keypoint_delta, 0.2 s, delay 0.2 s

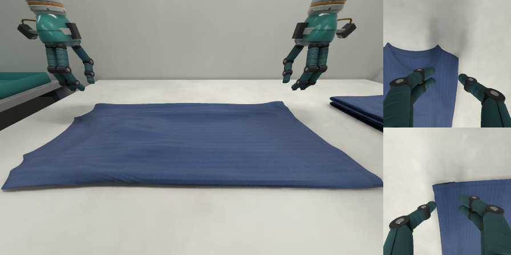R 295 112 385, 1 100 -1, 1 -1 -100, 42, tips 0 -30 146, 12 30 147, -12 30 147. L -313 114 382, 0 100 -1, 0 1 100, 44, tips 0 30 146, 12 -31 147, -12 -30 147. Base. Head 0 36. Camera 1018, 0 59 81, 100 0 0

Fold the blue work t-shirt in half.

R497538511501501493500500502t500501500i500498500m500498500 L504538507499499492500499507t500499500i500504500m500501500 E500500
